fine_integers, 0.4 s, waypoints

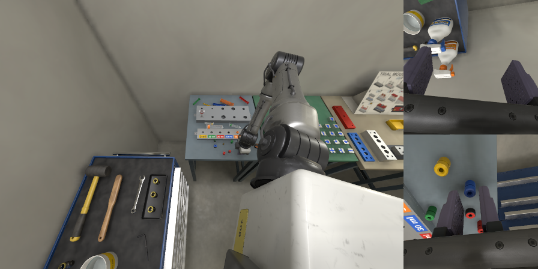R 62 -462 48, 0 0 -100, -31 95 0, 24. L 338 487 578, 0 0 -100, 0 100 0, 94. Base. Head -71 60. Camera 182 -63 824, 16 -48 -86, -95 -32 0
6203,-46173,4802,5002,-30975,23,2392,33767,48680,57844,1,-31414,3,9400,0,0,0,-12405,10399

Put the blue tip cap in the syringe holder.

6207,-46322,2929,5003,-30975,19,2392,33768,48680,57847,-2,-31411,6,9400,-2,-2,0,-12387,10397
